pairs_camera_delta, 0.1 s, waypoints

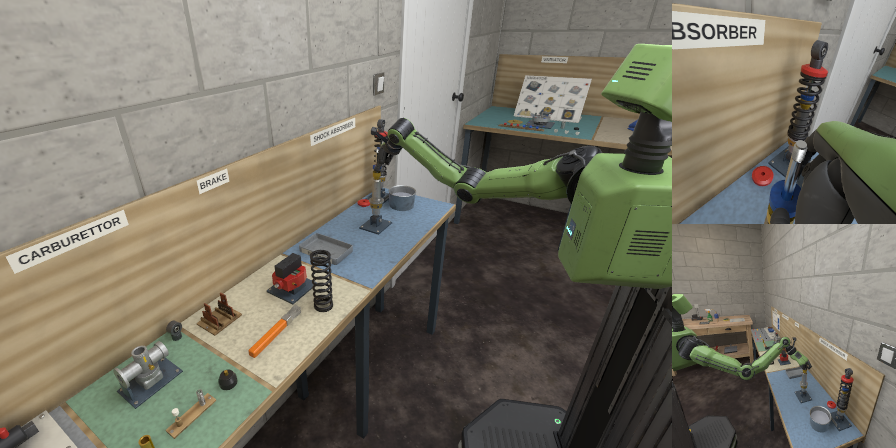R 151 -206 1452, -35 77 53, 22 -48 85, 16, tips 17 25 107, 17 68 107, 6 45 65, -10 42 57. Base. Camera 768, -3 -88 -48

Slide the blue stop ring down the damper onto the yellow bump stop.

position x=+0 y=+12 z=+7 rotation rx=-0.1 ry=+0.1 rz=+0.2 grip=-15 thumb thumb_x=+0 thumb_y=+3 thumb_z=-1 index index_x=+1 index_y=-4 index_z=-1 middle middle_x=+0 middle_y=+0 middle_z=+0 ring ring_x=+0 ring_y=-2 ring_z=+1 | base forward=+0 left=+0 turn_left=-0.1
